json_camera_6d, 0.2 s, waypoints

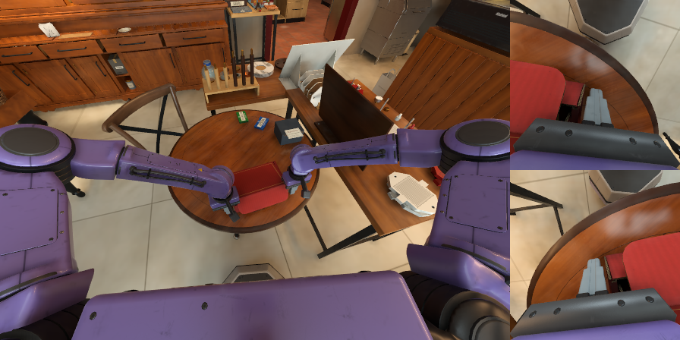R 151 83 705, 0 57 82, -95 26 -19, 0. L -104 152 656, 0 57 82, -95 26 -19, 0. Base. Head -4 55. Camera 659, 0 -57 -82
{"right": {"position": [0.151, 0.083, 0.705], "rotation": [0.320, 0.777, -0.542, -0.947, 0.261, -0.186], "gripper": 0.000}, "left": {"position": [-0.104, 0.152, 0.656], "rotation": [0.321, 0.775, -0.544, -0.947, 0.262, -0.185], "gripper": 0.000}, "base": [0.000, 0.000, 0.000], "head": [-0.069, 0.959]}

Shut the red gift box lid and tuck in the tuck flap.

{"right": {"position": [0.150, 0.073, 0.697], "rotation": [0.320, 0.766, -0.558, -0.947, 0.262, -0.184], "gripper": 0.000}, "left": {"position": [-0.105, 0.143, 0.648], "rotation": [0.321, 0.765, -0.558, -0.947, 0.259, -0.190], "gripper": 0.000}, "base": [0.000, 0.000, 0.000], "head": [-0.071, 0.958]}
